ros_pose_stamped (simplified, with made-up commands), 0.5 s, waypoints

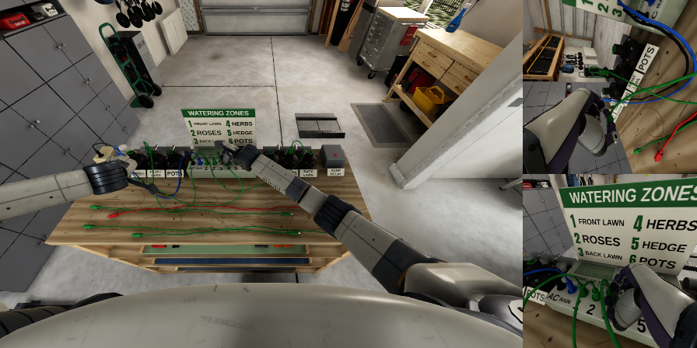R 626 177 949, 2 63 -77, 100 0 2, 2, tips 19 34 107, 19 59 107, 7 45 63, -10 43 56, -22 42 51. L 474 483 1024, 0 64 -77, -100 0 0, 2, tips 18 -35 107, 18 -59 109, 7 -45 62, -10 -43 56, -22 -42 51. Base. Head 0 53. Camera 123 0 1521, 60 0 -80, 0 -100 0
right_pose: {position: {x: 0.6257, y: 0.1768, z: 0.9490}, orientation: {x: -0.664, y: -0.667, z: -0.245, w: 0.231}}
right_gripper: {position: 0.0022}
right_thumb: {thumb_x: 0.0187, thumb_y: 0.0345, thumb_z: 0.1070}
right_index: {index_x: 0.0188, index_y: 0.0586, index_z: 0.1072}
right_middle: {middle_x: 0.0068, middle_y: 0.0448, middle_z: 0.0626}
right_ring: {ring_x: -0.0098, ring_y: 0.0429, ring_z: 0.0556}
right_little: {little_x: -0.0220, little_y: 0.0422, little_z: 0.0507}
left_pose: {position: {x: 0.4741, y: 0.4828, z: 1.0238}, orientation: {x: -0.665, y: 0.665, z: 0.240, w: 0.240}}
left_gripper: {position: 0.0023}
left_thumb: {thumb_x: 0.0184, thumb_y: -0.0347, thumb_z: 0.1072}
left_index: {index_x: 0.0181, index_y: -0.0587, index_z: 0.1088}
left_middle: {middle_x: 0.0065, middle_y: -0.0455, middle_z: 0.0622}
left_ring: {ring_x: -0.0104, ring_y: -0.0434, ring_z: 0.0556}
left_little: {little_x: -0.0225, little_y: -0.0423, little_z: 0.0508}
base: {forward: 0.0000, left: 0.0000, turn_left: 0.000}
head: {pan: -0.001, tilt: 0.926}

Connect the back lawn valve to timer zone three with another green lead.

right_pose: {position: {x: 0.6258, y: 0.1765, z: 0.9416}, orientation: {x: -0.666, y: -0.667, z: -0.242, w: 0.231}}
right_gripper: {position: 0.0000}
right_thumb: {thumb_x: 0.0192, thumb_y: 0.0383, thumb_z: 0.1045}
right_index: {index_x: 0.0194, index_y: 0.0549, index_z: 0.1049}
right_middle: {middle_x: 0.0068, middle_y: 0.0448, middle_z: 0.0627}
right_ring: {ring_x: -0.0099, ring_y: 0.0428, ring_z: 0.0554}
right_little: {little_x: -0.0218, little_y: 0.0426, little_z: 0.0501}
left_pose: {position: {x: 0.4750, y: 0.4830, z: 1.0233}, orientation: {x: -0.665, y: 0.665, z: 0.240, w: 0.240}}
left_gripper: {position: 0.0000}
left_thumb: {thumb_x: 0.0195, thumb_y: -0.0502, thumb_z: 0.0977}
left_index: {index_x: 0.0214, index_y: -0.0428, index_z: 0.0994}
left_middle: {middle_x: 0.0066, middle_y: -0.0454, middle_z: 0.0623}
left_ring: {ring_x: -0.0106, ring_y: -0.0436, ring_z: 0.0553}
left_little: {little_x: -0.0214, little_y: -0.0414, little_z: 0.0505}
base: {forward: 0.0000, left: 0.0001, turn_left: 0.000}
